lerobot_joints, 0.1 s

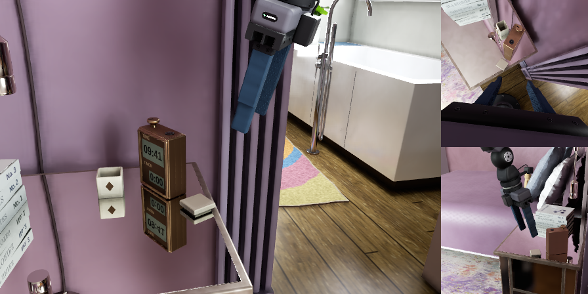R joints 28 22 124 -12 18 9, 421 -210 155, 21 -18 -96, -44 -89 7, 70. Torso joints 708. Camera 488 323 310, -4 -93 -37, -100 3 3
{"j1.pos": 27.9, "j2.pos": 22.3, "j3.pos": 124.1, "j4.pos": -11.8, "j5.pos": 17.9, "j6.pos": 8.6, "grip.pos": 55, "t1.pos": 708.1}

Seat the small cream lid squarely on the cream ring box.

{"j1.pos": 24.6, "j2.pos": 26.8, "j3.pos": 123.8, "j4.pos": -28.9, "j5.pos": 12.1, "j6.pos": 33.3, "grip.pos": 55, "t1.pos": 708.1}
